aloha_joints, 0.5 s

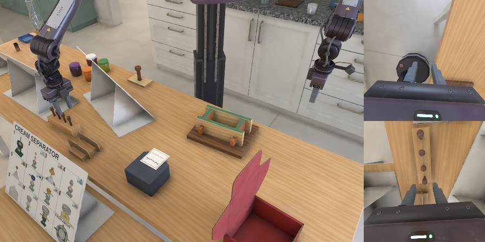R joints 40 77 -79 51 -53 14 18, 312 -673 938, -1 0 -100, -77 64 0, 40. L joints 85 63 -121 99 -55 -7 -1, 407 339 972, -1 -1 -100, 81 -58 0, 34. Torso joints 945. Base. Camera 1306 -225 1666, -76 3 -65, 7 100 -4
[1.481, 1.096, -2.118, 1.730, -0.956, -0.124, -0.018, 0.31, 0.707, 1.344, -1.386, 0.898, -0.929, 0.245, 0.312, 0.36, 0.945, 0.000, 0.000, 0.000]

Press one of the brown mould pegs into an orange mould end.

[1.481, 1.095, -2.118, 1.729, -0.955, -0.124, -0.019, 0.31, 0.658, 1.232, -1.401, 0.752, -0.861, 0.290, 0.294, 0.36, 0.945, 0.000, 0.000, 0.000]
